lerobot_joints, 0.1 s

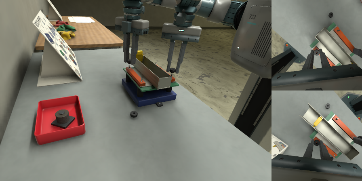R joints 99 23 -94 91 -82 89 -159, 635 -79 931, 0 0 -100, -72 69 0, 24. L joints 116 17 -109 118 107 -70 161, 472 15 932, 0 0 -100, 93 -38 0, 24. Torso joints 613. Base. Camera 736 568 1175, -18 -84 -51, -98 17 7
{"right_j1.pos": 99.1, "right_j2.pos": 23.2, "right_j3.pos": -93.9, "right_j4.pos": 91.3, "right_j5.pos": -81.8, "right_j6.pos": 89.4, "right_j7.pos": -158.6, "right_grip.pos": 19, "left_j1.pos": 115.8, "left_j2.pos": 17.0, "left_j3.pos": -109.2, "left_j4.pos": 117.6, "left_j5.pos": 107.3, "left_j6.pos": -69.7, "left_j7.pos": 161.1, "left_grip.pos": 19, "t1.pos": 613.2, "forward.pos": 0.0, "left.pos": 0.0, "turn_left.pos": 0.0}

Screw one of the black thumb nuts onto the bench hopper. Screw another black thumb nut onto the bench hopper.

{"right_j1.pos": 99.0, "right_j2.pos": 23.3, "right_j3.pos": -94.0, "right_j4.pos": 91.3, "right_j5.pos": -82.0, "right_j6.pos": 89.3, "right_j7.pos": -158.5, "right_grip.pos": 11, "left_j1.pos": 115.6, "left_j2.pos": 17.0, "left_j3.pos": -109.4, "left_j4.pos": 117.6, "left_j5.pos": 107.0, "left_j6.pos": -69.5, "left_j7.pos": 161.2, "left_grip.pos": 11, "t1.pos": 613.2, "forward.pos": 0.1, "left.pos": 0.1, "turn_left.pos": 0.0}
